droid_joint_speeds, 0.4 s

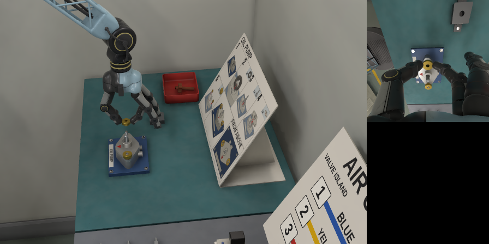R joints 2 35 10 104 -8 43 26, 713 62 102, -1 0 -100, 97 -25 -1, 21, tips 0 -24 176, 30 95 176, 0 21 178, -30 95 176. Torso joints 488. Camera 537 -1343 1091, 20 79 -58, 96 -27 -3

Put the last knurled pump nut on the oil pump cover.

[0.05, 0.02, 0.02, 0.04, -0.04, -0.06, -0.16, 0.96, 0.000, 0.000, 0.000, 0.000, 0.000, 0.000, 0.000, 0.000, 0.000, 0.000, 0.000, 0.000, 0.000]
